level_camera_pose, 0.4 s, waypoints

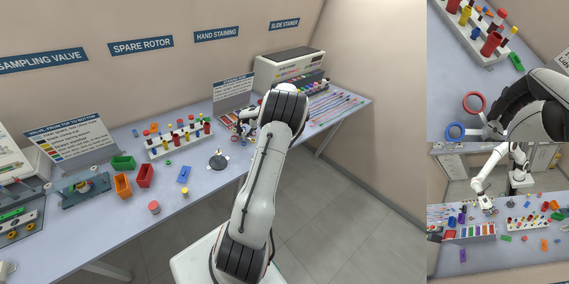R 186 655 734, -1 100 -1, -83 0 56, 24, tips 22 42 176, 34 89 178, 9 87 178, -14 57 87, -30 57 78. Base. Head -32 45. Camera 702, 0 71 71, 100 0 0
R547664434499600499417500556024t500500500i500500500m500500500r500500500l500500500 B500500500 E500500

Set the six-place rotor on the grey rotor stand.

R540645426499600500421499561009t503530490i497485495m499485494r499501494l500501496
